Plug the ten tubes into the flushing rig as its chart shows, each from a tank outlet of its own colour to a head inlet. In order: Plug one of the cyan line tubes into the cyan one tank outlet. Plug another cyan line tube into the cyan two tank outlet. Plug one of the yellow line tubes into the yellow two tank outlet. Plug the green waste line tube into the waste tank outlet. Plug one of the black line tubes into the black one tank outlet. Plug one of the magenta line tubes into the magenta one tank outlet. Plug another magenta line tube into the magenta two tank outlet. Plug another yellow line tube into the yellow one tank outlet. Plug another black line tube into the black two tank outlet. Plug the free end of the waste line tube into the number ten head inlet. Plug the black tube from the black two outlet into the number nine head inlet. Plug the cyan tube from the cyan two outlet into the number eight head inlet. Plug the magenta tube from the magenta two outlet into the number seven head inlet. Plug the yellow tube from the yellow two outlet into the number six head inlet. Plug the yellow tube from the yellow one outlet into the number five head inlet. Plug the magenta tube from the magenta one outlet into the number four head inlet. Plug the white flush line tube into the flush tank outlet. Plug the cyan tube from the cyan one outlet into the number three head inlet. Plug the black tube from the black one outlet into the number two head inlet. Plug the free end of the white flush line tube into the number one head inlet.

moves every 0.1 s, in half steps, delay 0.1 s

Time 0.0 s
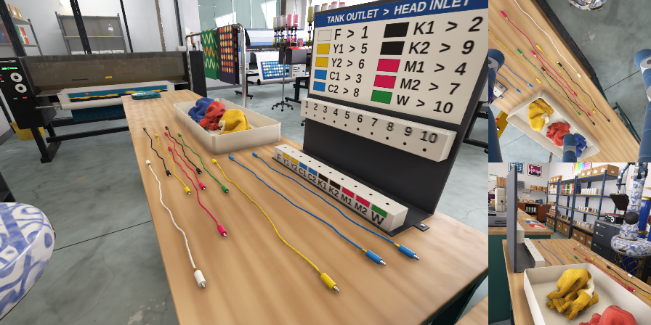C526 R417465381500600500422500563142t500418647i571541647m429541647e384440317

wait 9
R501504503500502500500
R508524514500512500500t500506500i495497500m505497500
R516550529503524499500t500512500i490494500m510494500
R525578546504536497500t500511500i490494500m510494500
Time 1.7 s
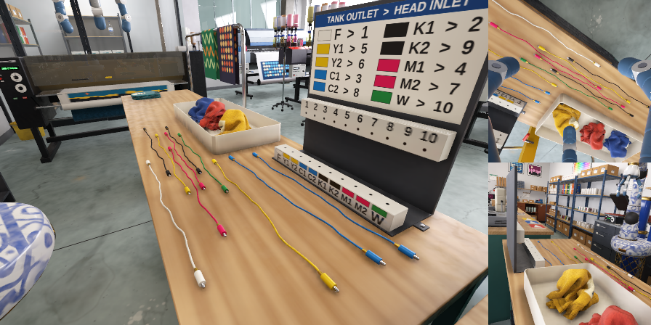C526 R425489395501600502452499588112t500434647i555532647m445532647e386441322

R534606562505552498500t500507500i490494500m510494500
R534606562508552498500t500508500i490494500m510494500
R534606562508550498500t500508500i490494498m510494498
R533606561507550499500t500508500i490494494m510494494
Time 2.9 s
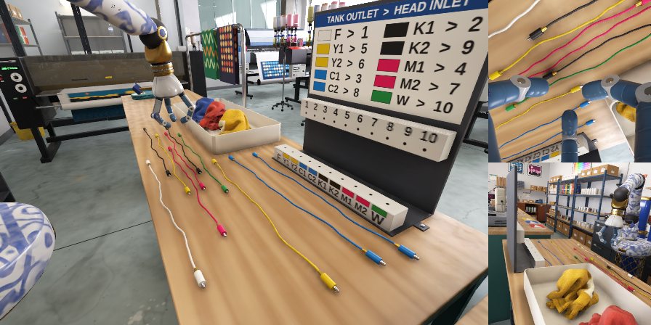C526 R446553432507599508553489584035t500470633i520511633m480511633e402462359

R502508505503504499500t500505500i498499500m502499500
Rt500505500
Rt500503500
Rt500503499i496498498m504498498 B501501499
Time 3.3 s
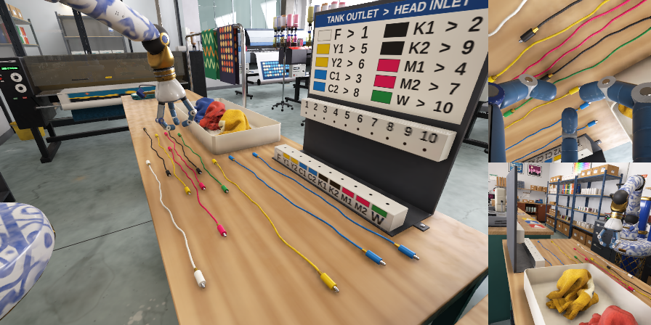C526 R446555433508599509556488582026t500477633i517510633m483510633e402464361

Rt500501499i499500499m501500499 B505506491
Rt500503499i496498498m504498498 B512515477
R501502503t500502501i502501501m498501501 B520524461
Rt500501501i502501501 B529533447
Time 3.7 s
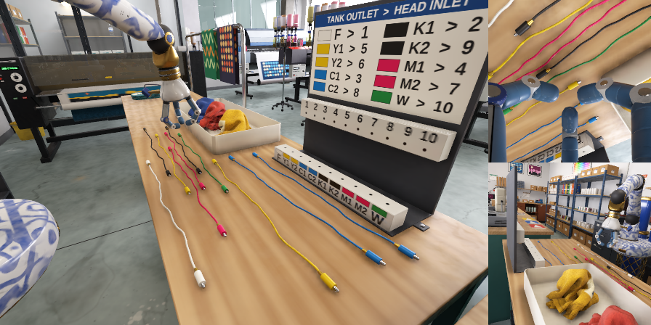C526 R451555434508599509559488580020t500480632i515509631m485509631e403464364

B535539437
B537542432
B538542431
B535539436
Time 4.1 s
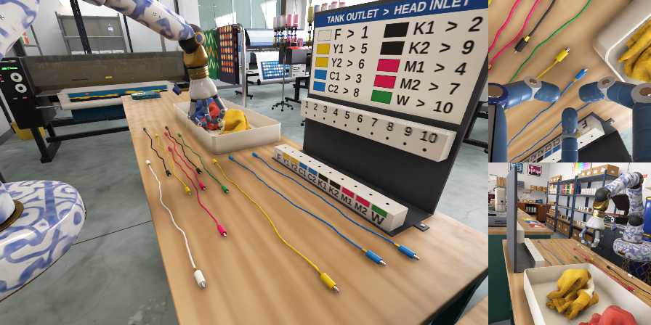C526 R473556439510599507573488567024t500480633i517510632m483510633e412464377

B531535444
B523528456
B515518472
hold
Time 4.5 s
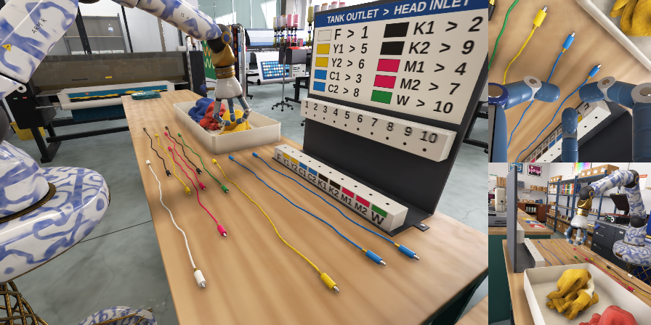C526 R491556439510599506582488555024t500480633i517510632m483510633e423464388

hold
hold
hold
hold
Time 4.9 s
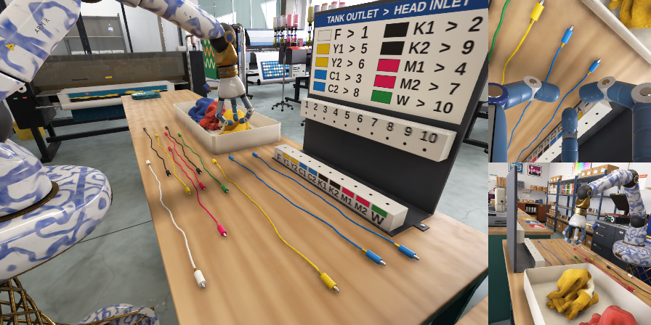C526 R492555439511599506583488555024t500480633i517510632m483510633e424464390

hold
R523516509
R550538519
R569560528
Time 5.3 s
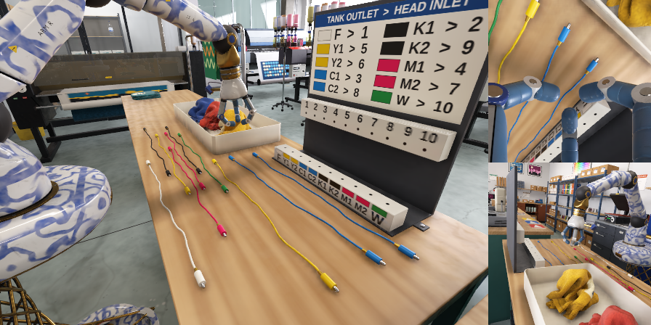C526 R495558440511599506583488555024t500480633i517510632m483510633e426466391

R575572530500502500500
R562566525
R540552516502502498500
R519526506
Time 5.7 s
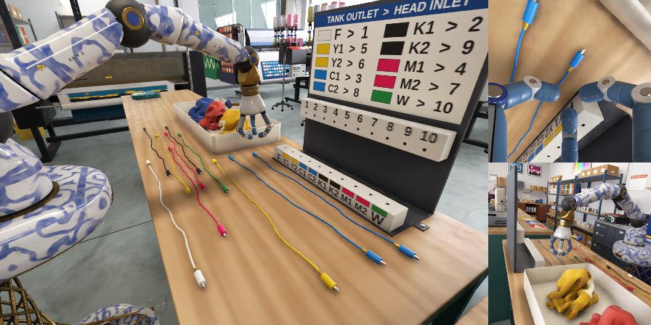C526 R509572446510599505584489554024t500480633i517510632m483510633e438485397

R506508503
hold
hold
hold
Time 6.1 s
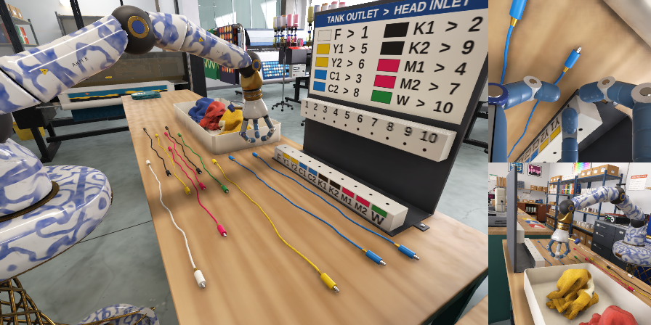C526 R510574446511599506584488554024t500480633i517510632m483510633e440489397

hold
R500498500
R502498500
hold
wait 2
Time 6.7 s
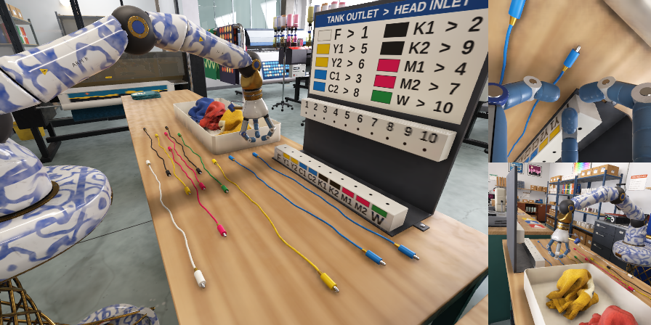C526 R511573446511599506584488554024t500480633i517510632m483510633e440489397

R500528500500506500500
R502558500500512500500
R504574502502512500500
R504568500502510500500
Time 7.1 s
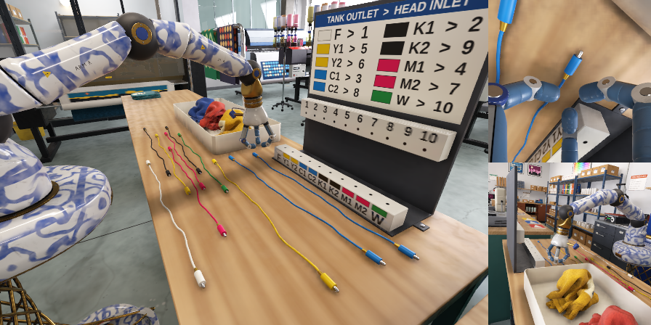C526 R511581447511599505586488549024t500480633i517510632m483510633e440492398

R502552500
R500532500
R498516500
hold
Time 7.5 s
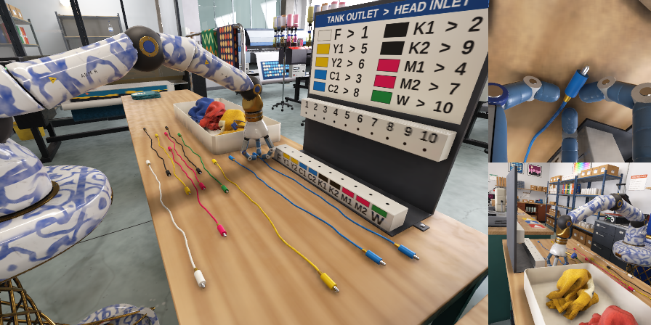C526 R511591447511599505588488546024t500480632i517510632m483510633e442498400

hold
hold
hold
R500502502t500502501i498499500m502499500
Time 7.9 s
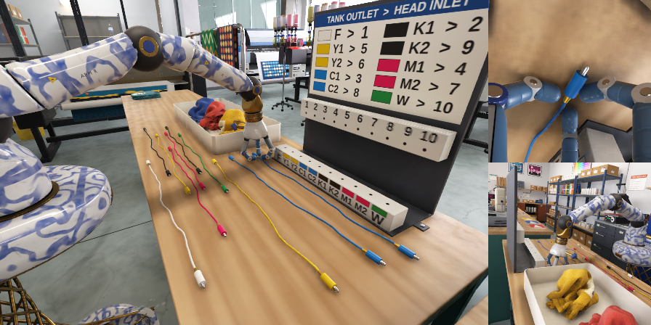C526 R511591447511599506588488546023t500481632i517510632m483510633e442498400

R500502504t500505500i496498500m504497500
Rm504497500
Rt500504501i496498500m504497500
R500500500t500498501i501500500m505498500
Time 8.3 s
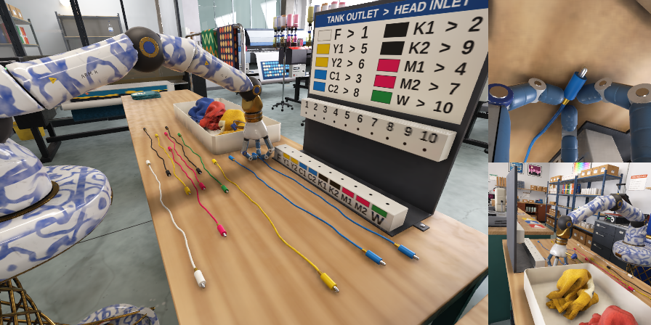C526 R511592447511599506588488546015t500485632i514509633m486507633e442498400

Ri501500500m505498500
Rm505497499
Rm505497500
Rm505497500
